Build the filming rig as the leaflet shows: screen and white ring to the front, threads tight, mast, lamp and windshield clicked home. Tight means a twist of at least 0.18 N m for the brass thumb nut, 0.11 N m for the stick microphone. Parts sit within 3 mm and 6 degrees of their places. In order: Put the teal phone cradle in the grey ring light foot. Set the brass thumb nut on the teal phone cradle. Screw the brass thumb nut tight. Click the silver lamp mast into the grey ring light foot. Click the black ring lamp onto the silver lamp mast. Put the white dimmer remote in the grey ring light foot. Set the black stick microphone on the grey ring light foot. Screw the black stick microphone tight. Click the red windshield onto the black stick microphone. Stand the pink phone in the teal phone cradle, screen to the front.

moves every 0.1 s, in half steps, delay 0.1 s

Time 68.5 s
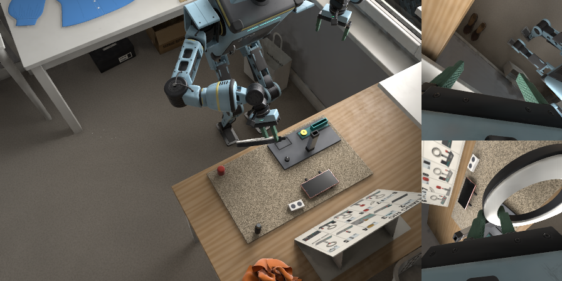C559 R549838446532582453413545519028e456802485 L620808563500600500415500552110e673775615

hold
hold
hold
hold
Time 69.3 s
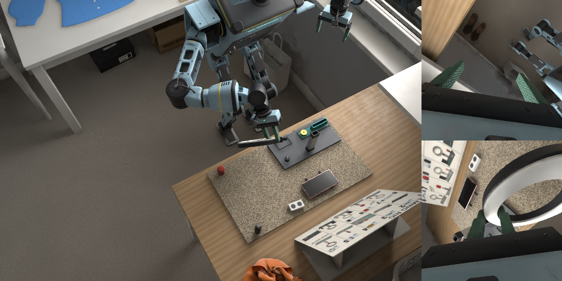C559 R552836446531581451411542514028e460801484 L621808562500600500415500552110e673775615

R551474518463472532500
R555472517458468539500
R554472517455466543500e570466490
R552470515454466547500e573460495
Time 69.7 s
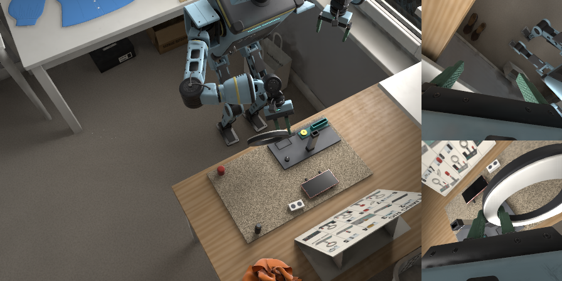C559 R564831450523571433403514482028e475796481 L621809562500600500415500552110e673775615

R553470513455468549500e576460500
R554472513457472551500e585464504
R555474511458476556500e586460510
R555472511459478558500
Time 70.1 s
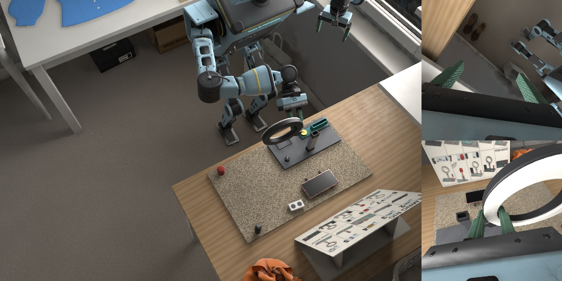C559 R576825453514553416413467464028e493787482 L621809562500600500415500552110e673776615

R559466512460480556500e592444526
R561478513463486559500e599440540
R563472513465490560500e608432557
R565484513472494555500e601460559
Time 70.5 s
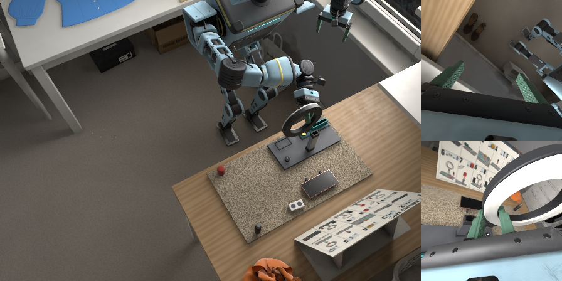C559 R589818455506531405443423471028e516774491 L621809562500600500415500552110e673775615

R559498512479498546500e590498553
R537520509486500532500e561516535
R516530504492500517500
R502522500
